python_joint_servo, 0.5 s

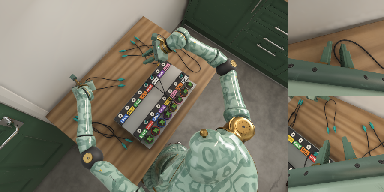R joints 94 44 -59 88 -110 86 -42, 638 -168 198, 37 60 -71, 85 -52 0, 30. L joints 94 18 -81 50 -129 58 7, 795 146 32, 62 -18 -76, -26 -97 2, 20. Torso joints 224. Base. Camera 291 176 1030, 22 -24 -95, -63 -77 5
right.servo_j([1.647, 0.770, -1.022, 1.541, -1.914, 1.497, -0.736])
right.gripper.move(0.030)
left.servo_j([1.634, 0.309, -1.422, 0.869, -2.257, 1.015, 0.115])
left.gripper.move(0.020)
torso.move(0.224)
base.move(0.000, 0.000, 0.000)

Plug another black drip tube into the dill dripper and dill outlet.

left.servo_j([1.618, 0.283, -1.418, 0.817, -2.248, 0.997, 0.103])
